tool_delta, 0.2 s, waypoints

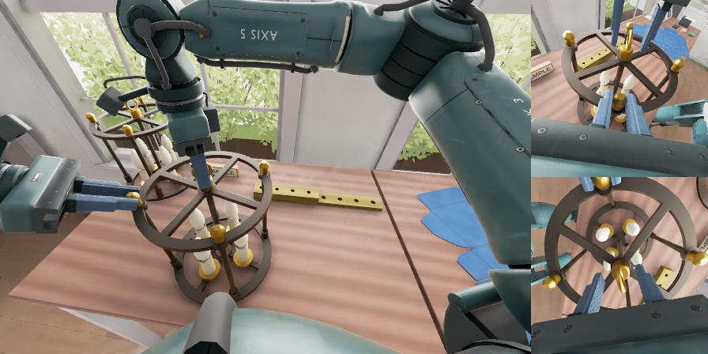R -116 224 272, 0 100 0, -42 0 91, 48. L -230 245 228, 80 50 34, 39 1 -92, 20. Base. Camera 517, 0 66 75, 100 0 0

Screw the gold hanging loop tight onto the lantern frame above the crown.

R500501500500500522460 L500500500500500500496 B500500500
